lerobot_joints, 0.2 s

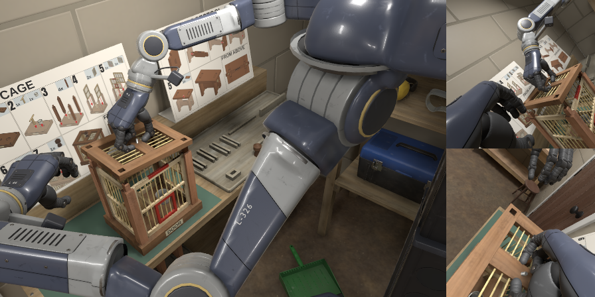R joints -4 83 -93 49 104 -53 -33, 548 149 249, -1 -4 -100, 18 98 -4, 13, tips 18 25 109, 19 63 109, 6 44 66, -10 40 58, -21 38 54. L joints 67 56 -53 58 114 -90 -82, 518 356 307, 25 -51 -82, -36 73 -57, 34, tips 15 -22 124, 21 -71 126, 4 -71 126, -13 -72 122, -28 -74 109. Torso joints 755. Base. Camera -2 604 751, 44 -66 -61, -85 -52 -5
{"right_j1.pos": -4.0, "right_j2.pos": 82.5, "right_j3.pos": -92.7, "right_j4.pos": 49.0, "right_j5.pos": 104.4, "right_j6.pos": -52.7, "right_j7.pos": -33.4, "right_grip.pos": 14, "right_thumb_x.pos": 18.4, "right_thumb_y.pos": 25.3, "right_thumb_z.pos": 108.5, "right_index_x.pos": 18.8, "right_index_y.pos": 63.0, "right_index_z.pos": 109.2, "right_middle_x.pos": 6.3, "right_middle_y.pos": 43.9, "right_middle_z.pos": 66.1, "right_ring_x.pos": -9.7, "right_ring_y.pos": 40.0, "right_ring_z.pos": 58.4, "right_little_x.pos": -21.0, "right_little_y.pos": 37.9, "right_little_z.pos": 54.0, "left_j1.pos": 67.3, "left_j2.pos": 56.4, "left_j3.pos": -52.9, "left_j4.pos": 58.1, "left_j5.pos": 113.9, "left_j6.pos": -90.3, "left_j7.pos": -82.2, "left_grip.pos": 36, "left_thumb_x.pos": 14.6, "left_thumb_y.pos": -21.9, "left_thumb_z.pos": 124.2, "left_index_x.pos": 21.2, "left_index_y.pos": -71.3, "left_index_z.pos": 125.5, "left_middle_x.pos": 4.3, "left_middle_y.pos": -71.4, "left_middle_z.pos": 125.6, "left_ring_x.pos": -13.0, "left_ring_y.pos": -71.8, "left_ring_z.pos": 121.7, "left_little_x.pos": -27.8, "left_little_y.pos": -73.9, "left_little_z.pos": 109.0, "t1.pos": 755.1, "forward.pos": 0.0, "left.pos": 0.0, "turn_left.pos": 0.0}

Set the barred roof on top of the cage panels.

{"right_j1.pos": -6.1, "right_j2.pos": 83.1, "right_j3.pos": -93.4, "right_j4.pos": 46.7, "right_j5.pos": 104.0, "right_j6.pos": -54.6, "right_j7.pos": -33.4, "right_grip.pos": 0, "right_thumb_x.pos": 17.9, "right_thumb_y.pos": 29.3, "right_thumb_z.pos": 105.7, "right_index_x.pos": 19.8, "right_index_y.pos": 54.3, "right_index_z.pos": 105.0, "right_middle_x.pos": 6.3, "right_middle_y.pos": 43.9, "right_middle_z.pos": 66.2, "right_ring_x.pos": -9.8, "right_ring_y.pos": 40.2, "right_ring_z.pos": 58.2, "right_little_x.pos": -20.4, "right_little_y.pos": 37.8, "right_little_z.pos": 54.1, "left_j1.pos": 67.3, "left_j2.pos": 56.4, "left_j3.pos": -52.9, "left_j4.pos": 58.0, "left_j5.pos": 113.9, "left_j6.pos": -90.3, "left_j7.pos": -82.2, "left_grip.pos": 36, "left_thumb_x.pos": 14.8, "left_thumb_y.pos": -21.5, "left_thumb_z.pos": 124.2, "left_index_x.pos": 21.2, "left_index_y.pos": -71.2, "left_index_z.pos": 125.5, "left_middle_x.pos": 4.4, "left_middle_y.pos": -71.5, "left_middle_z.pos": 125.6, "left_ring_x.pos": -13.0, "left_ring_y.pos": -71.8, "left_ring_z.pos": 121.7, "left_little_x.pos": -27.7, "left_little_y.pos": -73.9, "left_little_z.pos": 109.0, "t1.pos": 755.2, "forward.pos": 0.0, "left.pos": 0.0, "turn_left.pos": 0.0}
